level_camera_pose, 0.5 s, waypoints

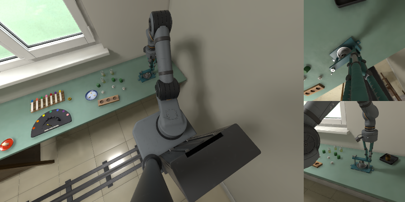R 2 698 679, -1 100 0, 85 1 52, 16. Base. Camera 800, 0 90 44, 100 0 0
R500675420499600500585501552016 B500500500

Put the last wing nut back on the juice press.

R502675420500600499598501518048
